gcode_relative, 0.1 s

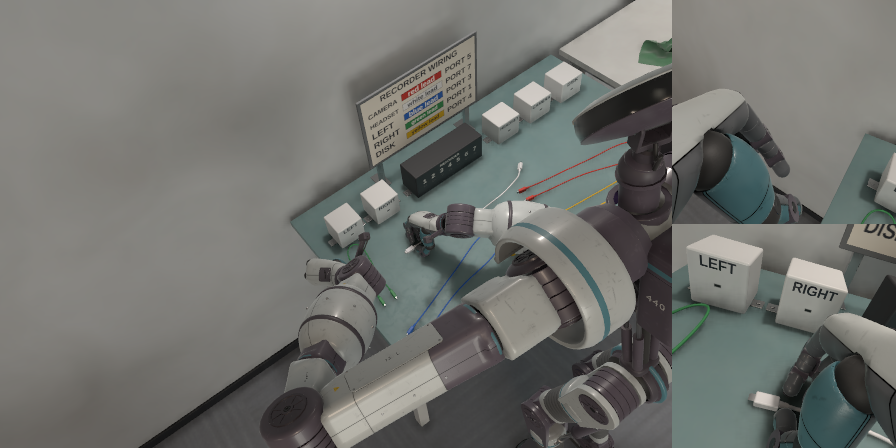R 595 136 -1, 6 31 -95, 100 -9 4, 7, tips 25 39 133, 26 77 135, 9 55 93. L 537 425 222, 42 -31 -86, -62 -78 -2, 11, tips 21 -36 153, 23 -80 155, 9 -54 93. Base. Camera -343 649 1560, 59 -18 -79, -51 -84 -19

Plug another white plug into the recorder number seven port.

T1 G91 G1 X0.0 Y0.0 Z0.0 A0.0 B0.0 C0.0 S2.8
T1 M100 (index) 0.2 -1.9 0.0
T2 G91 G1 X0.0 Y0.0 Z0.0 A0.0 B0.0 C0.0 S10.8
